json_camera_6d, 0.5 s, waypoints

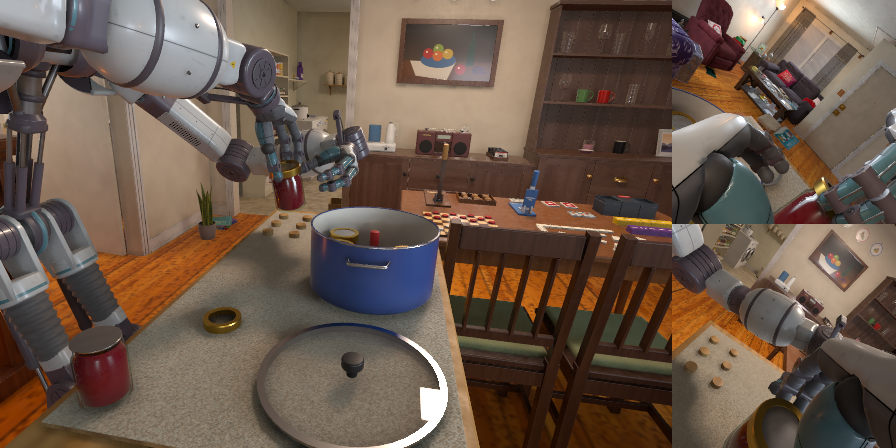R -113 -130 886, 14 86 48, 28 -50 82, 63, tips 21 16 153, 34 100 155, 9 99 154. L -58 -115 947, -78 43 -46, -61 -32 73, 87, tips 21 -4 153, 33 -112 154, 9 -112 154. Base. Camera 442, 4 -95 -32
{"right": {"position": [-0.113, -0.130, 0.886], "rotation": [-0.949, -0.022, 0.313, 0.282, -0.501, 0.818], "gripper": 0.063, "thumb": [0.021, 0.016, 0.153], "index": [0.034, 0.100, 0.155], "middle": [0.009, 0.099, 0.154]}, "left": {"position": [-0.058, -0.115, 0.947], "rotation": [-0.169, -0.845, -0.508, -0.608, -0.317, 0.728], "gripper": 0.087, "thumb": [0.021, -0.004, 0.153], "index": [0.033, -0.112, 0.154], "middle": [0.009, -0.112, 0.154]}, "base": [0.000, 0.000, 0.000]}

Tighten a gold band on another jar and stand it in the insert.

{"right": {"position": [-0.111, -0.141, 0.873], "rotation": [-0.985, 0.095, 0.147, 0.077, -0.523, 0.849], "gripper": 0.048, "thumb": [0.024, 0.048, 0.147], "index": [0.032, 0.083, 0.152], "middle": [0.009, 0.083, 0.150]}, "left": {"position": [-0.101, -0.086, 0.909], "rotation": [-0.169, -0.841, -0.515, -0.593, -0.330, 0.734], "gripper": 0.088, "thumb": [0.021, -0.004, 0.153], "index": [0.033, -0.112, 0.154], "middle": [0.009, -0.112, 0.154]}, "base": [0.000, 0.000, 0.000]}
